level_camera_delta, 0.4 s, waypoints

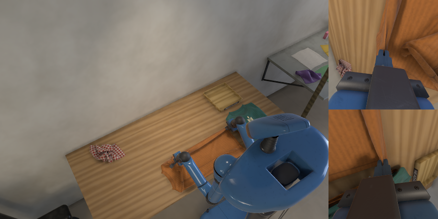R 462 1881 1358, -23 90 37, -48 -44 76, 4. L 27 1844 1049, -26 87 41, 47 49 -74, 3. Base. Camera 2741, -2 77 64, 100 3 0

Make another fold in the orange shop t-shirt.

R509514485506500504498 L517527473504500503502
